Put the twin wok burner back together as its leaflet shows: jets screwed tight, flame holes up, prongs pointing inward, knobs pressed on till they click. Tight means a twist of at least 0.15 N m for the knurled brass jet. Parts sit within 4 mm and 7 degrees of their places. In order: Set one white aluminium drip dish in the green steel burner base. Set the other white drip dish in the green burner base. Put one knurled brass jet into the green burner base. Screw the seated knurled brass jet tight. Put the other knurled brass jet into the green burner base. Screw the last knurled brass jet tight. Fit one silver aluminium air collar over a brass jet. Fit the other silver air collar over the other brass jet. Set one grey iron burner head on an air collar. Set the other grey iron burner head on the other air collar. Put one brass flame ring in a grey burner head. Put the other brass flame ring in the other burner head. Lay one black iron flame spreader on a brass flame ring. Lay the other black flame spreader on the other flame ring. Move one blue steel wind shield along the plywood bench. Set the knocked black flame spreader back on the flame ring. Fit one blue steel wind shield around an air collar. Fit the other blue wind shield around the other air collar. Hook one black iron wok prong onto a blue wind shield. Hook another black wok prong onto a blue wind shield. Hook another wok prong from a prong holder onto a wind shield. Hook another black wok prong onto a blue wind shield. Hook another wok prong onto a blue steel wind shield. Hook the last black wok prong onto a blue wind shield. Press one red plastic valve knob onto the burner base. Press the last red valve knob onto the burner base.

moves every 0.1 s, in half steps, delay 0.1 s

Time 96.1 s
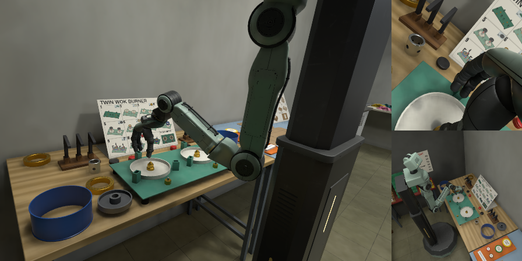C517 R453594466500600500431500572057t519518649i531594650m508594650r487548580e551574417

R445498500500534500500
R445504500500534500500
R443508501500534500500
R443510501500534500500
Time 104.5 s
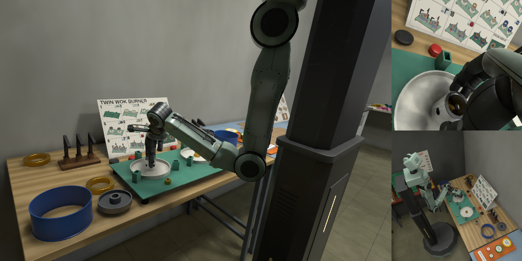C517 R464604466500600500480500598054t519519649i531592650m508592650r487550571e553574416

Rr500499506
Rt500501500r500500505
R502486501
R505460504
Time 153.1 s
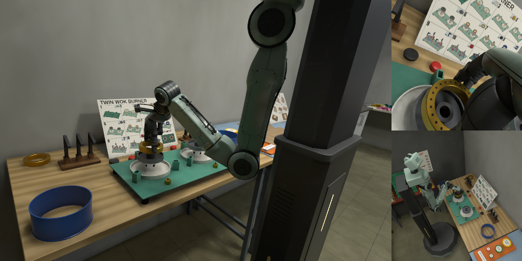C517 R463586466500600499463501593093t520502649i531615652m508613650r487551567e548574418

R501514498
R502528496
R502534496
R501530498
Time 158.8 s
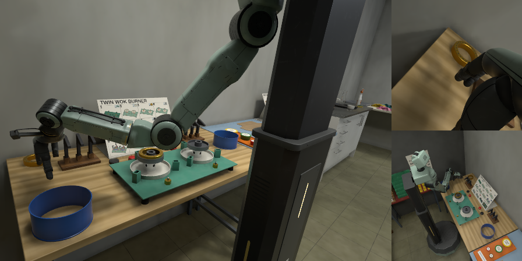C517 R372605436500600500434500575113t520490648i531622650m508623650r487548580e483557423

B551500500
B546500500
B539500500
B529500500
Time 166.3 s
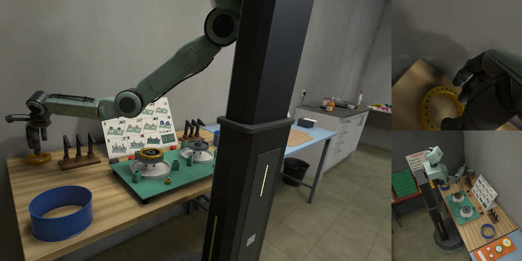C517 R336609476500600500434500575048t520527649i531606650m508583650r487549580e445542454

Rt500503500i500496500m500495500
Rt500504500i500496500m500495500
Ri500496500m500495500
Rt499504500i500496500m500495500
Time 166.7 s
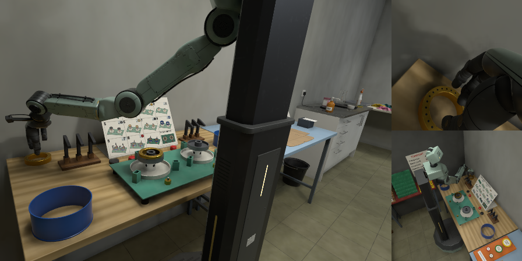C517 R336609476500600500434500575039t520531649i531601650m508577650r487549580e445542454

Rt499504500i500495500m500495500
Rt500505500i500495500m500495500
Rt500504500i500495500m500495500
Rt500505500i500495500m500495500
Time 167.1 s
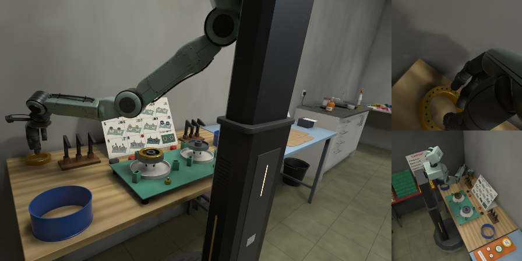C517 R336609476500600500434500575028t519536649i531596650m508571650r487549580e445542454

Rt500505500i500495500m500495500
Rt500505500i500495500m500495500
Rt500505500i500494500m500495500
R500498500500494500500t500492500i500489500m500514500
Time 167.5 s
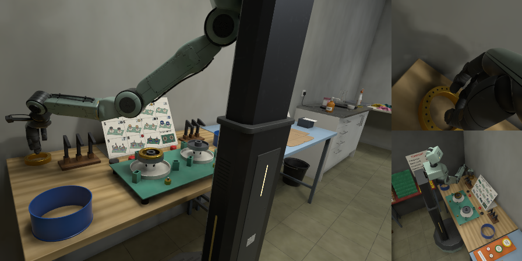C517 R336609476500600500434500575016t520542649i531589650m508564650r487549580e445542454

R499496502500486500500t500487500i500494500m500519500
R500496504500478500500t500484500i500501500m500521500
R498494504500470500500t500487500i500508500m500515500
R498496504500464500500t500488500i500510500m500512500
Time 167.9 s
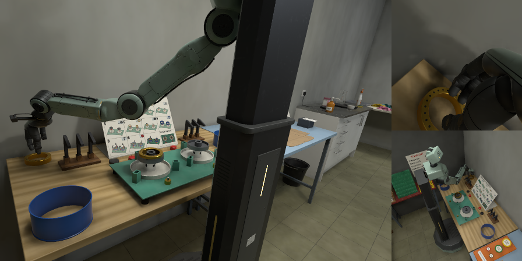C517 R336608477500600501424500565036t520529649i531584650m508584650r487549580e447544456

R500496504499464502500t500488500i500511500m500511500
R500494504499464502500t500488500i500511500m500511500
R498494504500464500500t500488500i500511500m500511500
R498494504498466499500t500489500i500511500m500511500
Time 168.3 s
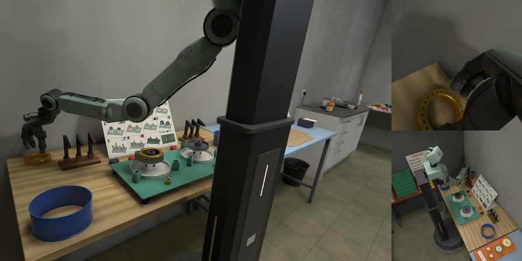C517 R336607478500600501409499542064t519515649i531598650m508598650r487549580e451548459

R498494504497466501500t500489500i500511500m500511500
R499494506497464501500t500489500i500511500m500511500
R500496504500464500500t500489499i500511499m500511499
R498496504500468500500t500489499i500511499m500511499
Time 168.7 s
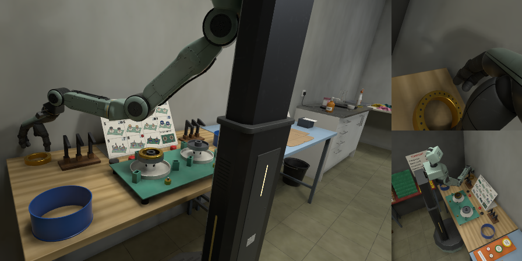C517 R336606479500600500401500515092t519501649i531612650m508612650r487549580e451548463

R499496502498472499500t500491499i500506500m500509500
R501496503498482499500i500504500
Ri500502500
R500500500500498500500t500499500
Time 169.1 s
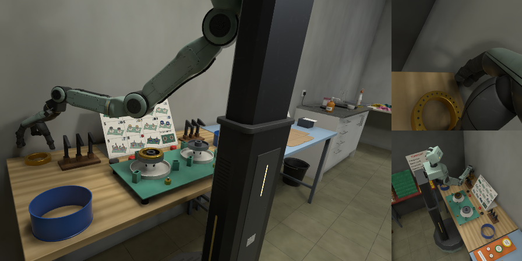C517 R335605479500600500400500498112t519490648i531621650m508622650r487549580e450546467

hold
hold
R500514500
R500530500
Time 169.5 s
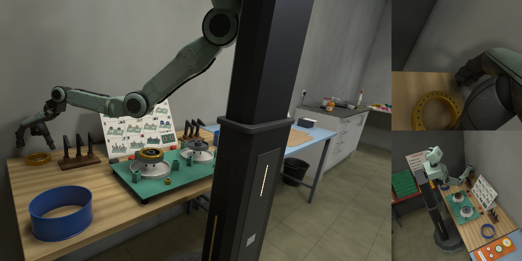C517 R335606479500600500400500497114t519489648i531623650m508622650r487549580e450545467

R500542500
R500548500
R502544501
R502532501
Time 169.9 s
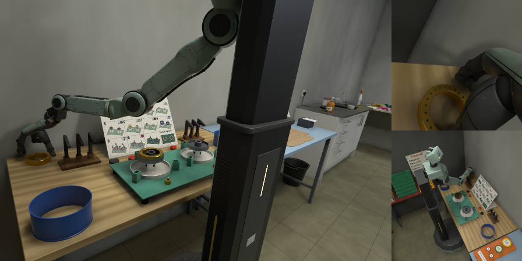C517 R335615479500600500400500497114t519490648i531623650m508622650r487549580e449544467

R500516500499502502500
hold
R500500500500500500500
hold
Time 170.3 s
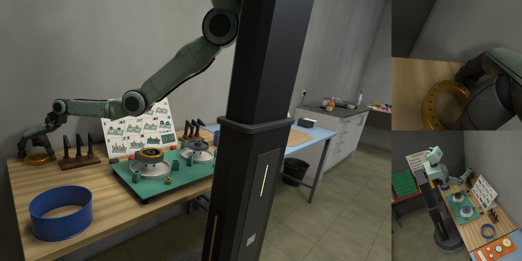C517 R335618479500600500400500498114t519490648i531623650m508622650r487549580e448544467

hold
Rt500501501i500497501m500499500
Rt500505501i500494501m500495500
Ri500495500
Rt500503500i500497500m500495500
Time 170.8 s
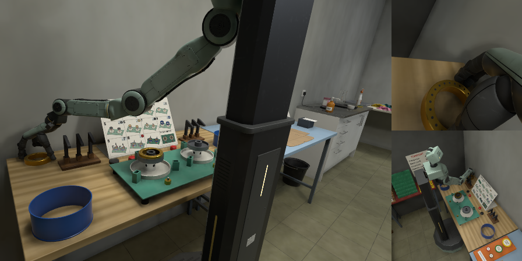C517 R335618479500600500400500498108t519492649i531618651m508620650r487549580e448544467

Rt500502500i500497500m500495500
Ri500496500m500495500
Rm500495500
Rt500501499i500497500m500495500
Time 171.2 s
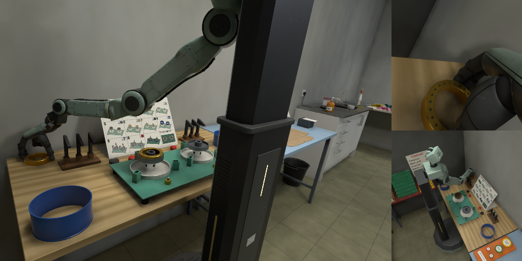C517 R335618479500600500400500498099t519495649i531613650m508614650r487549580e448544467

Rt500503500i500497500m500495500
Rt500504500i500496500m501500500
Rt500499500m500501500
Rt500508501m500496500r500500499
Rt501519502i499493501m500490500r500500496
Rt501528501i499489501m500486499
Ri499488501r500500496
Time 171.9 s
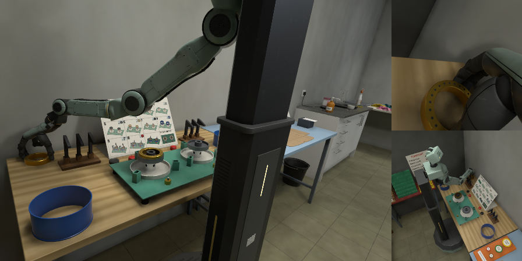C517 R335618479500600500400500498093t519499649i531610650m508610650r487549577e448544467

Rr500500497
R500496500m500486499r500500497
R500486500r500500497
R500472500i499487501r500501497
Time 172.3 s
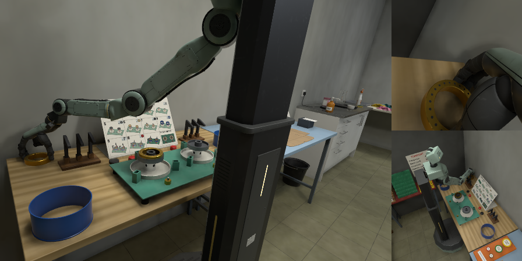C517 R336618479500600500400500498092t520499649i531610650m508610650r487549573e448544467

R500466500
R500464500r500501497
R500464500
R500470500
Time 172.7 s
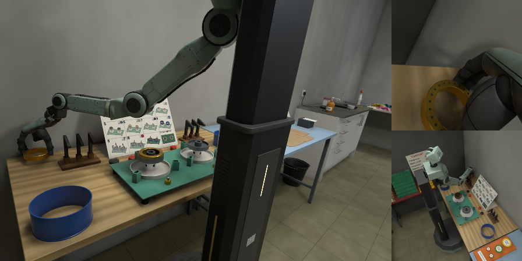C517 R335611479500600500400500498092t520499649i531610651m508610650r487550570e449545467

R500482500r500501498
hold
hold
hold
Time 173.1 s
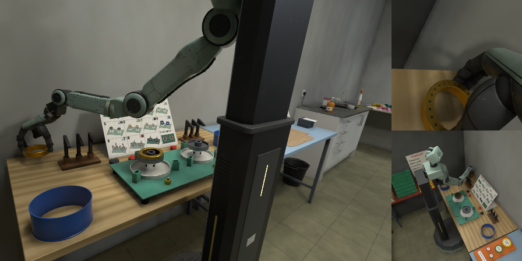C517 R335608479500600500400500498092t520499649i531610651m508610650r487551567e450545467

B497500500
B489500500
B478500500
B467500500
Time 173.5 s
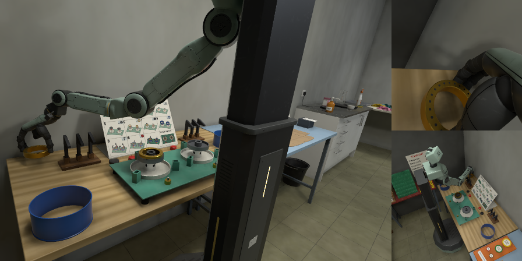C517 R337609477500600500400500498092t520499649i531610651m508610650r487551567e451545465

B458500500
B451500500
B447500500
B444500500
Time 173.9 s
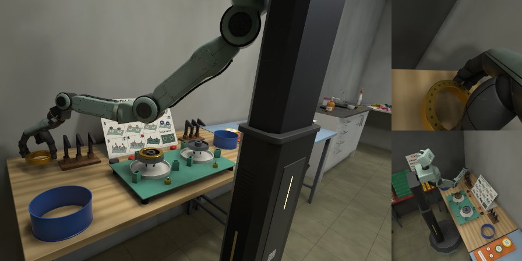C517 R350608462500600500400500498092t520499649i531610651m508610650r487551567e463545452

B445500500
B448500500
B454500500
B462500500
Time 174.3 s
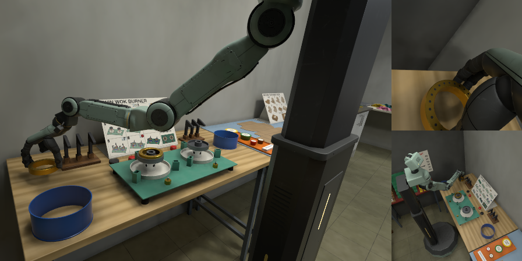C517 R366608444500600500400500498092t520499649i531610651m508610650r487551567e479545434

B471500500
B482500500
hold
hold
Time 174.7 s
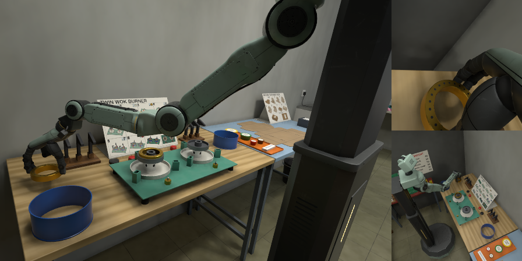C517 R374608435500600500400500498092t520499649i531610651m508610650r487551567e487545424

hold
hold
hold
hold
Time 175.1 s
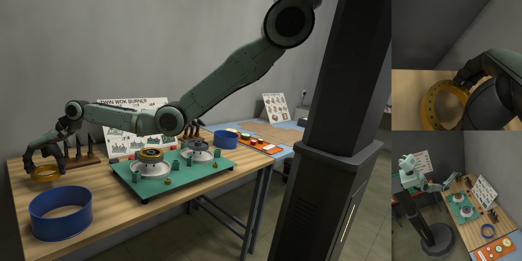C517 R373609436500600500400500498092t520499649i531610651m508610650r487551567e487545424

hold
hold
hold
Rt499525500r500501500
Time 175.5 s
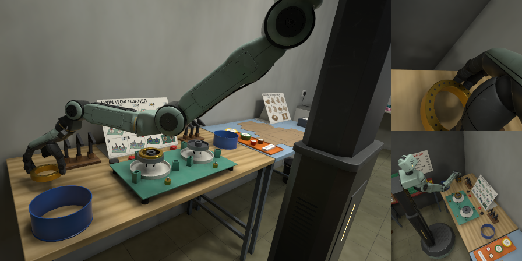C517 R373609436500600500400500498092t520499649i531610651m508610650r487551567e487545424

R504490500
R509466504500504500500
R518444510500508500500
R535440520500514500500
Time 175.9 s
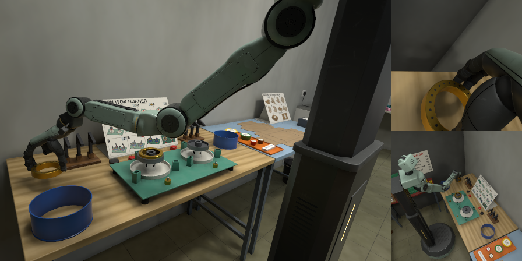C517 R374604436500600500400500500092t518499649i531610651m508610650r487552567e488547424

R553444527500520500500
R566450535498524499500
R579458543499530497500t502525501i499488500
R590466548501536498500
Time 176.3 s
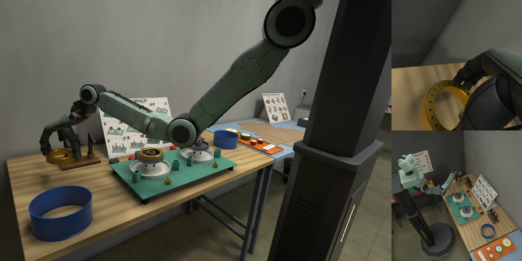C517 R386592443499600500401499516092t518499649i531610651m508610650r487552567e498554423

R596472550501538498500
R596478550499536497500
R596484550500536496500
R598488551500538496500
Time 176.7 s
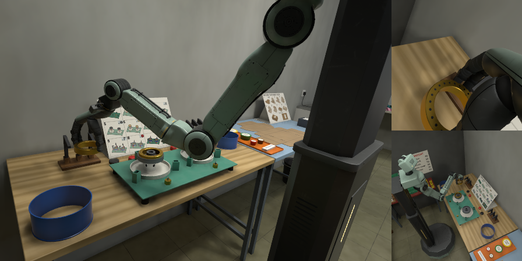C517 R407587454499600500410499543092t519499649i531610650m508610650r487552567e512563423

R598488551501538498500
R598486551501538498500
R598486551499538497500
R596486550499538497500
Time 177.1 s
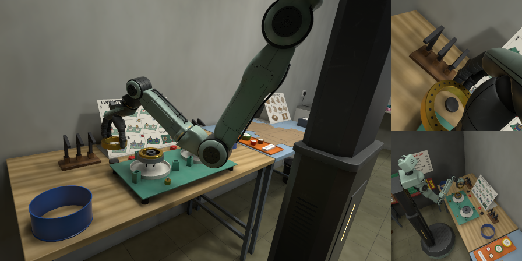C517 R429584465498600500426499567092t519499649i531610650m508610650r487552567e524568422

R595488552502538496500
R597488553502538496500
R598486551501538498500
R598486551501538498500
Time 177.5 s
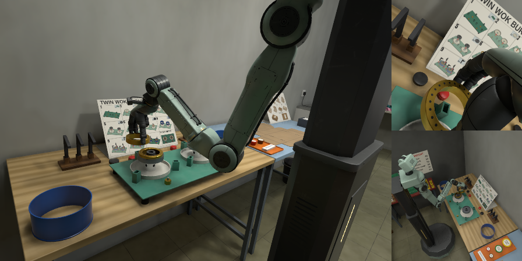C517 R450581477499600500448499585092t519499649i531610650m508610650r487552567e534571421

R598488551500538496500
R596486550499538497500
R595486552501538498500
R597486553502538496500
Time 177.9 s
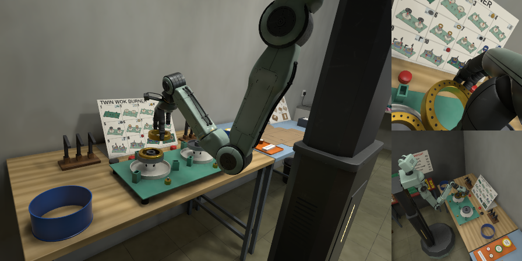C517 R471578488499600500474500597092t519499649i531610650m508610650r487552567e540572420

R598488551501538498500
R598492551501538498500
R598496551501538498500
R596504550499540497500
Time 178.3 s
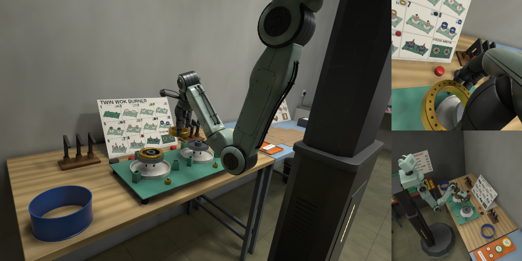C517 R492576499499600500503500600092t519499649i531610650m508610650r487552567e544573421

R594514549502538496500
R581528544502532496500
R557544529501522498500
R532540516501512498500
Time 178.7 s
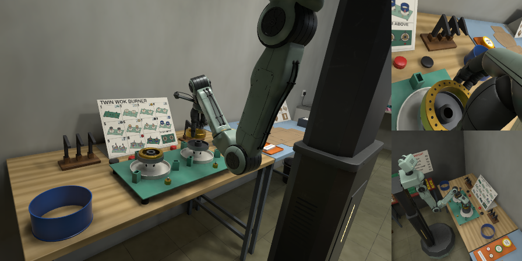C517 R511581509499600500528501596092t519499649i531610650m508610650r487552567e548573422

R513520506
hold
hold
hold
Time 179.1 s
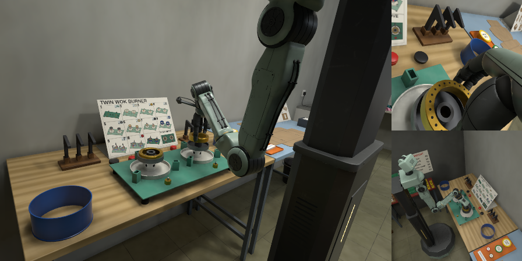C517 R514585510500600500531500595092t519499649i531610650m508610650r487552567e550574420

R504514502
R505528504500502500500
R504532502
R500530500
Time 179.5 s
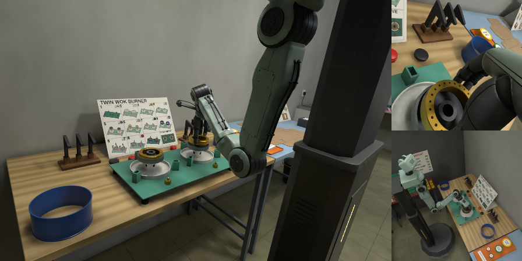C517 R514590511500600500532500595092t519499649i531610650m508610650r487552567e551574418

R500518500
hold
hold
hold
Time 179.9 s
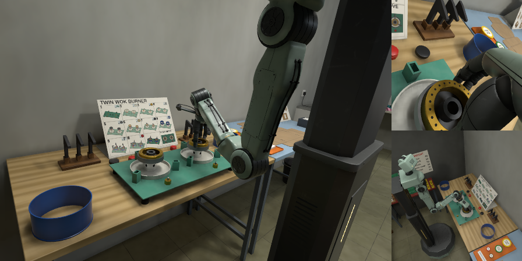C517 R514593511500600500532500595092t519499649i531610650m508610650r487552567e552574417

Rt500513501i499494500m500493499
Rt500501500i500500501m500500501
R500500500t500499500i500501500m500501500
R500500500
Rt500500501i500501500m500501500
Rt500499500m500501500
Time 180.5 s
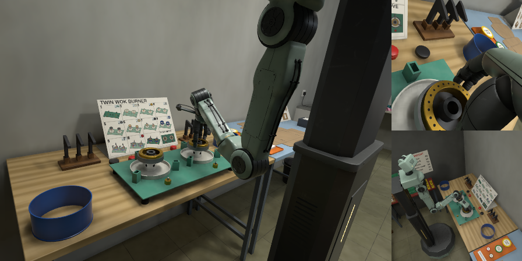C517 R514593511500600500532500595096t519497649i531612650m508612650r487552567e552574416

Rt500496500i500505500m500505500r500500501
Rt501494499i500507499m500510499r500498505
Rt500495500i500506500m500507500r500499506
Rt500499500r500499506
R500492500t500502500r500499506
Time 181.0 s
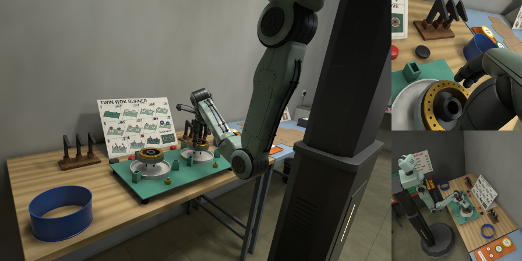C517 R514593511500600500532500595109t520491648i531619650m508620650r487550571e552574417

R500478500t500502500r500498505
R500470500r500498505
R500470500
R500478500
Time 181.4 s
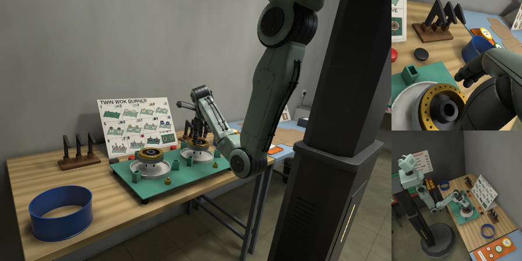C517 R514589511500600500532500595108t519493649i531620650m508620650r487549578e551574418

R500488500
hold
hold
hold
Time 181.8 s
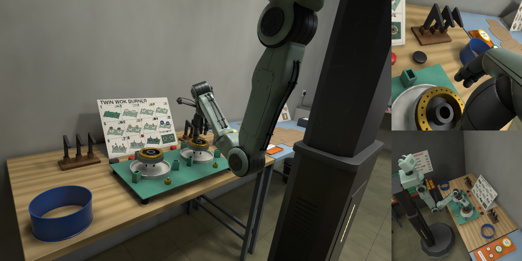C517 R514586511500600500532500595108t519493649i531620650m508620650r487548580e550574420

R491500526500508500500t500504500i500498499m500497499
R482500556500518500500t500508500i500495499m500494499
R478498582500526500500t500510500i500492500m500491500
R471498597500530500500t500511500i500491500m500490500
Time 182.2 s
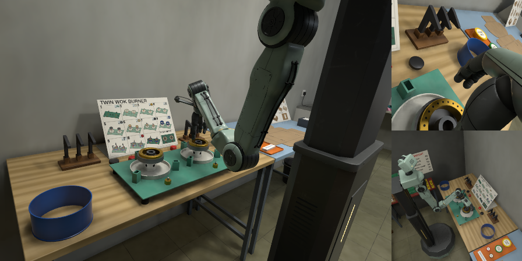C517 R512586519500600500541500591098t519498649i531616650m508616649r487548580e546572425

R471496603501532498500t500511500i500489500m500489500
R472498601503532499500t500511500i500489500m500489500
R474510591502528501500t500511500i500489500m500489500
R477520584502526501500t500499500i500499500m500499500
